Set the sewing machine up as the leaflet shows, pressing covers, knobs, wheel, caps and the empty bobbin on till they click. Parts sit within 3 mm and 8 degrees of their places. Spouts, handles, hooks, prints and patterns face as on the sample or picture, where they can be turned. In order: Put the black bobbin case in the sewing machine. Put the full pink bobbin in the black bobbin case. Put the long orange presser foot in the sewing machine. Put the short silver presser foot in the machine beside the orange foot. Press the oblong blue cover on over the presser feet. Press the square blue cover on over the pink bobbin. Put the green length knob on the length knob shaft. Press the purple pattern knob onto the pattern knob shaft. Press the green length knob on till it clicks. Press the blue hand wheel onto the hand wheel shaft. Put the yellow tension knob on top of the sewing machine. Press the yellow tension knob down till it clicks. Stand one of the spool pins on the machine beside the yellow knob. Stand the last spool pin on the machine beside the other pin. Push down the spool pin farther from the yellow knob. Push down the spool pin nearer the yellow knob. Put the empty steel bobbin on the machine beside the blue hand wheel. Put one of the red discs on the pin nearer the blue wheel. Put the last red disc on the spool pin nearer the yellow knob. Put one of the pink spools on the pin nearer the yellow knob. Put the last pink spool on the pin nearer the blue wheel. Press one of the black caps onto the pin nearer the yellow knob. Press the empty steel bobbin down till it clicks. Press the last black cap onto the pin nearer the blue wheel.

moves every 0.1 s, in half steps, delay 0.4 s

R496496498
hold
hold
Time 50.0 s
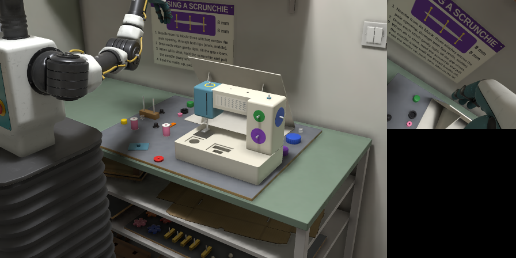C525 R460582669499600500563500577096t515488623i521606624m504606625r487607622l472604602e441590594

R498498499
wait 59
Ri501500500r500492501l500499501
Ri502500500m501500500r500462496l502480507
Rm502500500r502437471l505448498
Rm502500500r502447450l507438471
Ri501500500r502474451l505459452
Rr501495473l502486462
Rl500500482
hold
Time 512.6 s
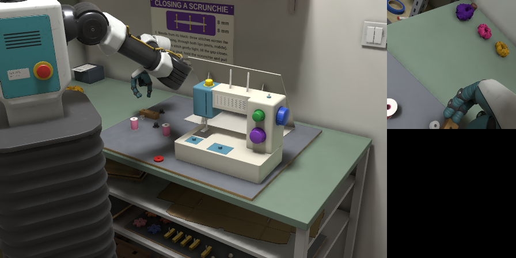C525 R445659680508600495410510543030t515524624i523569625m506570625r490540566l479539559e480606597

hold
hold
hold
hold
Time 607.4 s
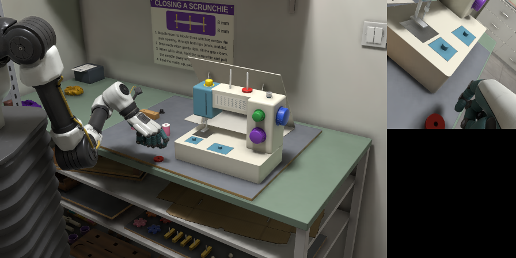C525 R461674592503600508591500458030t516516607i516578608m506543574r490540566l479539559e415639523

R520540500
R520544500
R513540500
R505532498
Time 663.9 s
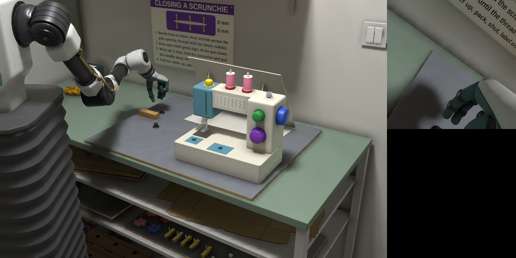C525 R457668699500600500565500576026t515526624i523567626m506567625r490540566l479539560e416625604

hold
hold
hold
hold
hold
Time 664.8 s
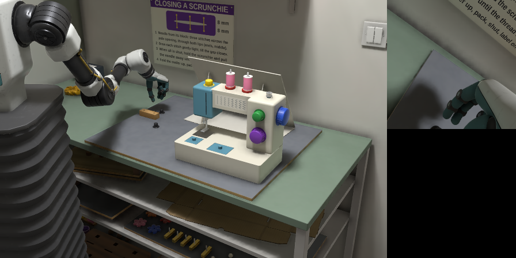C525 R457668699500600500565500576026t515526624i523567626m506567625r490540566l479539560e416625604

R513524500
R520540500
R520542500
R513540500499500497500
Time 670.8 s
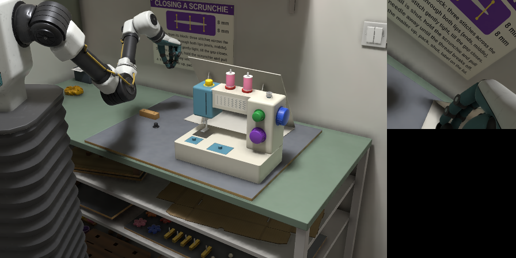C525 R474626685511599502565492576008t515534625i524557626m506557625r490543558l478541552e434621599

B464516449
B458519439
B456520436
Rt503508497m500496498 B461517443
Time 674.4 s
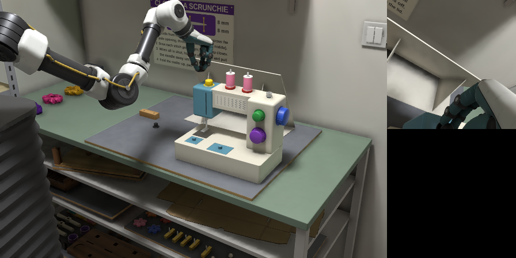C525 R506608618507600494580498561008t515534624i524556626m506558625r490543557l479542552e441607554

R550468459507498503500
R524480478
hold
hold
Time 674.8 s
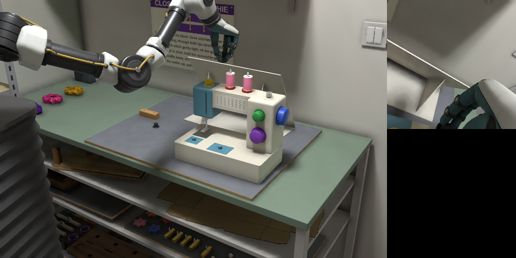C525 R524598608501600498577501563008t515534624i524556626m506558625r490543557l479542552e452593550

hold
hold
hold
R497496496
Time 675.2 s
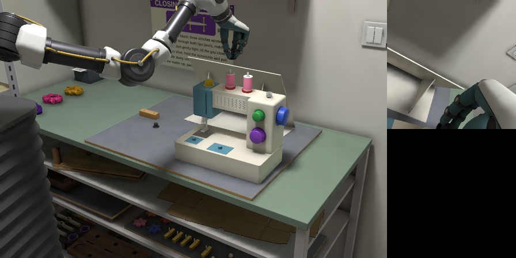C525 R530595604500600500577500564008t515534624i524556626m506558625r490543557l479542552e455587548

R497496496
hold
hold
hold
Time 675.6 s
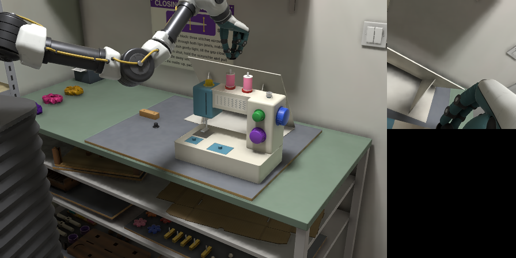C525 R529595605500600500577500564008t515534624i524556626m506558625r490543557l479542552e455587548

hold
hold
hold
hold
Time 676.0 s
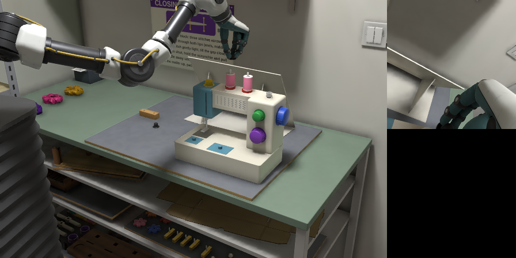C525 R530595604500600500577500564008t515534624i524556626m506558625r490543557l479542552e455587548

hold
hold
R494514499
R492530498500498500500
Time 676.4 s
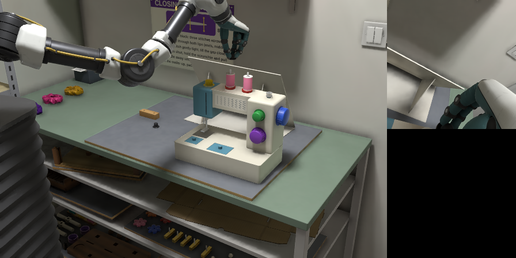C525 R530595604500600500577500564008t515534624i524556626m506558625r490543557l479542552e455587548

R489542499
R492536498
R492530498
R495520497
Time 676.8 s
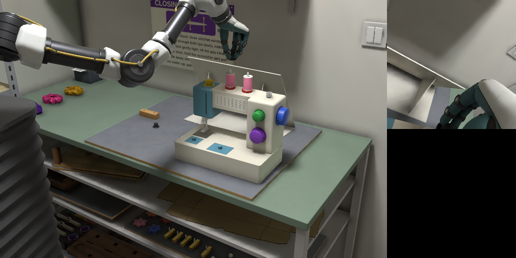C525 R529597605500600500577500564008t515534624i524556626m506558625r490543557l479542552e455588547

hold
hold
hold
hold
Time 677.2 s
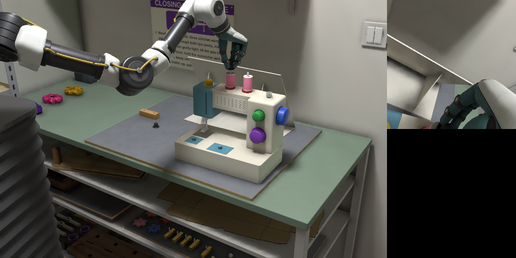C525 R528604605500600500576500565008t515534624i524556626m506558625r490543557l479542552e455592544

R496498498
R496504498
R494512499
R494520499
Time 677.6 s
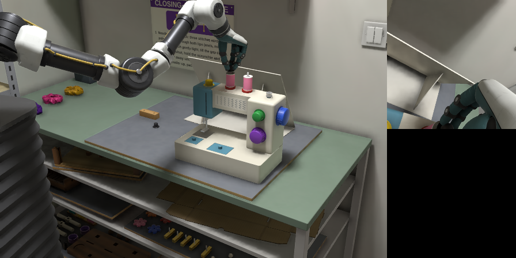C525 R528605604500600500576500565008t515534624i524556626m506558625r490543557l479542552e454593543

R496524500
R496532498
R496542498
R496542498
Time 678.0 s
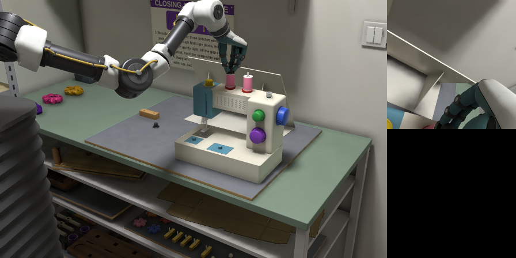C525 R528607605500600500576500565008t515534624i524556626m506558625r490543557l479542552e454593542

R498540499
R498530499
R498518499495500506500
R498510499
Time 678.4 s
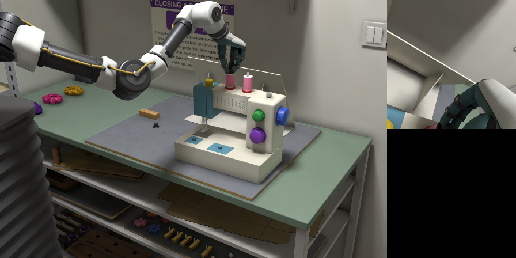C525 R528608605503600502576497564008t514534624i523555625m506558625r490543557l479542552e454594541

R496504500
R496502500
hold
Rt501508498i499496499m500497499
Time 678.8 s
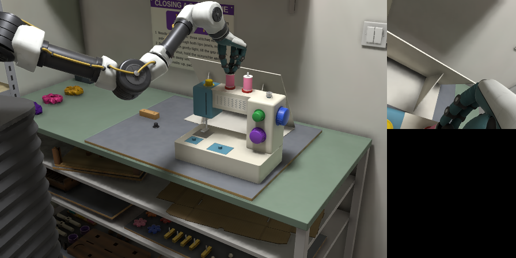C525 R528608605501600502576498564008t515534624i524556625m506558625r490543557l479542552e454594541

hold
hold
hold
R494500499
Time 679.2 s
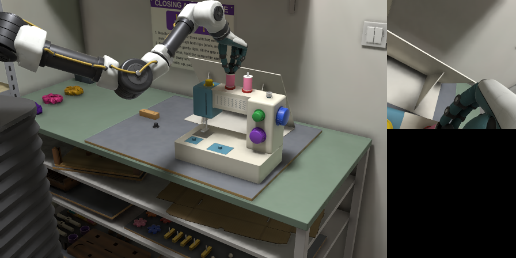C525 R528608605500600501576499564008t515534624i524556626m506558625r490543557l479542552e454594542

R494496499t501506499i500497499
R496494500t500502500i500499500m500499500
R496492498t500499500i500501500m500501500
R496492498t500497500i500503500m500504500
Rt500495500i500505500m500505500
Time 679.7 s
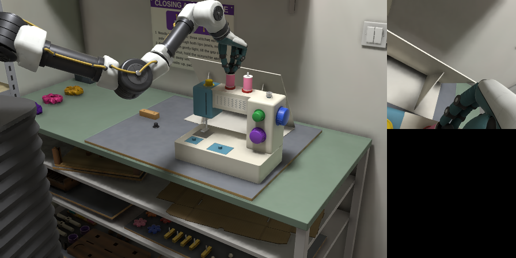C525 R528607605500600500576500564008t514534624i524556626m506558625r490543557l479542552e454594542

Rt501494500i499510499m500507500r500500502l500499502
Rt501497500m500505500r500497504l501497503
Ri500505500r500498506l501498504
Ri500501500l501498503
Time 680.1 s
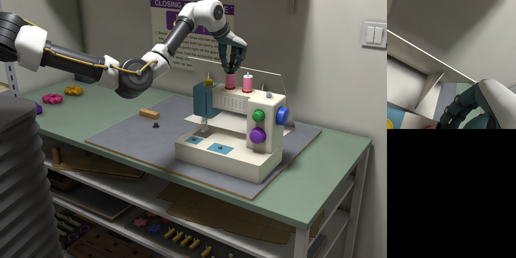C525 R528607605500600500576500564012t514532625i524558626m506559625r490543557l479542552e454593542

Rr500500504l500500502
Ri500499500l500500502
R496494498r500500502
R496482498l500500502
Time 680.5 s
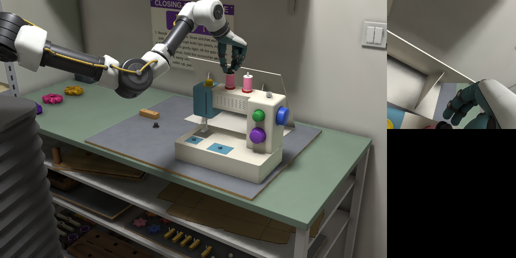C525 R528607605500600500576500565024t515527625i523567625m506566625r490540561l479539555e454593542

R496470498r500500501
R496464498
R496466498
R496476498
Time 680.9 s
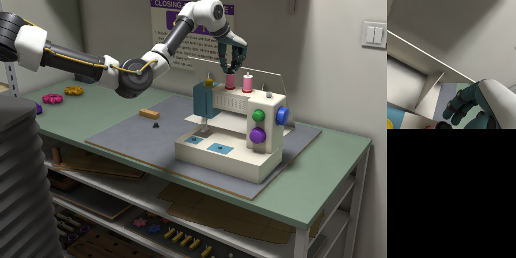C525 R528607605500600500576500565024t515527625i523566626m506566625r490540565l479539558e454593542

hold
hold
hold
hold
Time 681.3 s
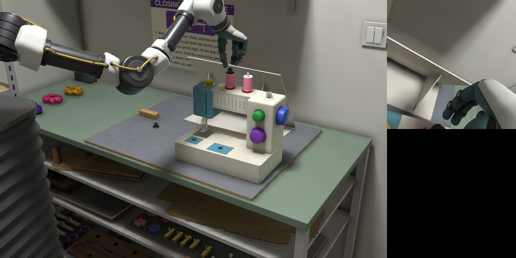C525 R528602605500600500576500564024t515527625i523566626m506566625r490540566l479539559e455591544

hold
Rt500495501i500507502m500495497
Rt500483502i498520502m499483484
Rt500470500i496529500m499478466
Rt500467497i492531496m500485461
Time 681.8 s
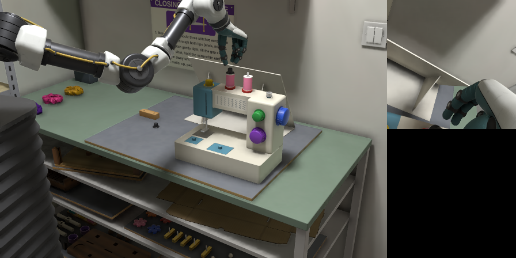C525 R528601605500600500576500564024t515527625i523566626m506566625r490540566l479539559e455590545

Rt500476496i494521496m501494470
Ri496510497
Rm501499494
Rt500499500m500500495
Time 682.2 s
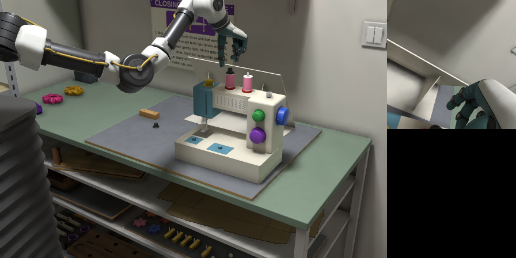C525 R528601605500600500576500565047t515506626i521590627m505545599r490540566l479539559e455590545

hold
hold
R502490490500502504500t500510502i499488502
R510484478498506510500
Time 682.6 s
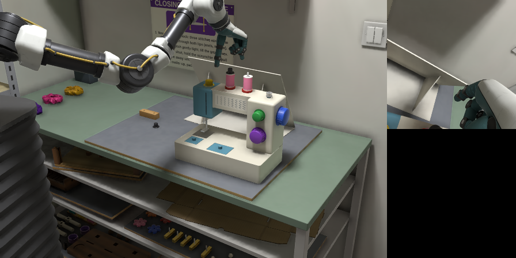C525 R528601605500600500576500564071t515488623i515605624m506543577r490540566l479539559e455590545

R520480463495510515500t500508501
R521482455494512517500t500504500i500494500
R522484457496510514500t500503500
R517486468497508507500t500504500i500495500
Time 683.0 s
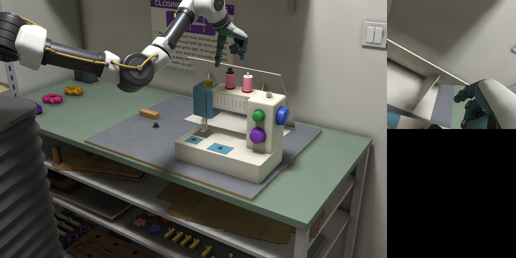C525 R529600604498600500577502564063t515493624i515599625m506543574r490540566l479539559e455590545

R510490483t500504500i500495500
Rt500504500i500495500
Rt500504500i500495500
Rt500504500i500495500
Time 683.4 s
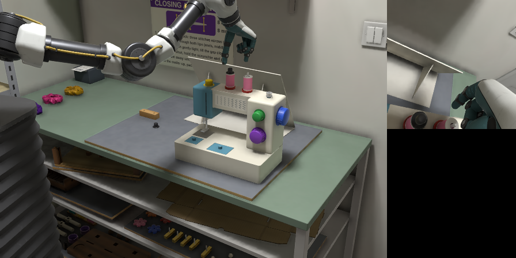C525 R533597596488599497581512558051t515500625i515590625m506543574r490540566l479539559e457582548

Rt500504500i500495500
Rt500504500i500495500
Rt500503500i500495500
Rt500503500i500495500 B498494500
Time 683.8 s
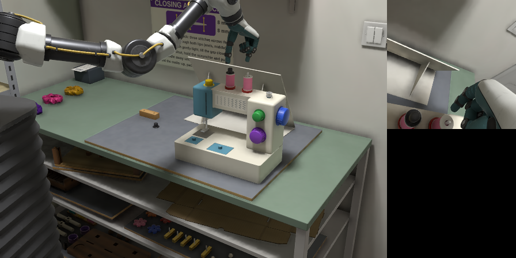C525 R534597595488599497581512557044t515504625i515584625m506543574r490540566l479539559e457581548

Rt500503500i500495500 B495485499
Rt500504500i500495500 B493476499
Rt500504500i500495500 B492474499
Rt500504500i500495500 B493477499
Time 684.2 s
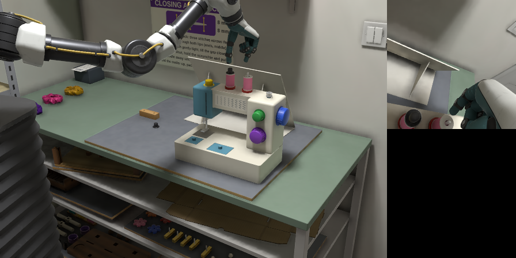C525 R534597595488599497581512557037t515509625i515578625m506543574r490540566l479539559e457581548

Rt500505500i500495500 B496486499
Rt500505500i500495500
R480490510498500499500t500505500i500495500
R486492507t500505500i500495500
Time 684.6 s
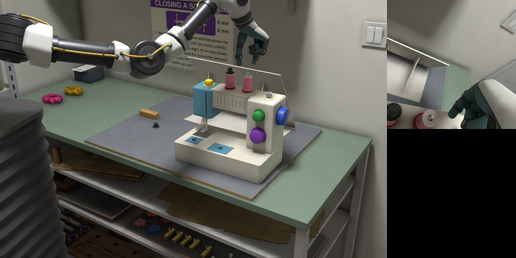C525 R543598588487599497581512557030t515513625i515572625m506543574r490540566l479539559e464581543

Rt500505500i500495500
Rt500506500i500494500
Rt500506500i500494500
Rt500506500i501494500
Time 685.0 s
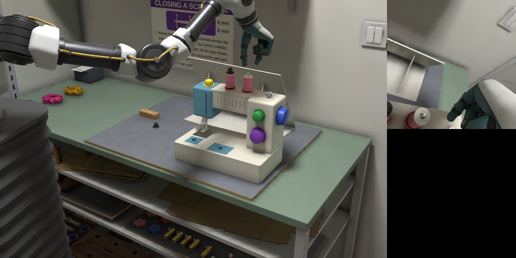C525 R543596587488599496581512557021t515518625i515567626m506543574r490540566l479539559e467581540

Rt500506500i501494500
Rt500506500i501494500
Rt500506500i501494500
Rt500506500i501495500
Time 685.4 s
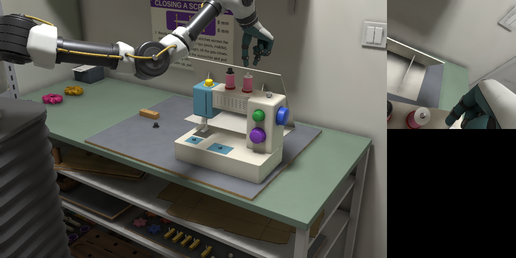C525 R544597587487599496581513557011t515525625i516560626m506543574r490540566l479539559e467581541

Rt500506499i500497499
Rt500506500
Rt500505500
Rt500505500
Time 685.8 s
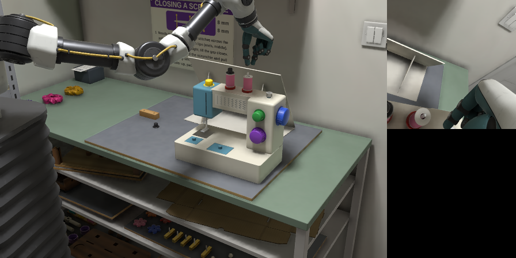C525 R544597587488599496581512557001t515532625i517553626m506543574r490540566l479539559e467581541

Rt500506499
Rt500504499i500501500
Rt500503499
R500500496501500498500
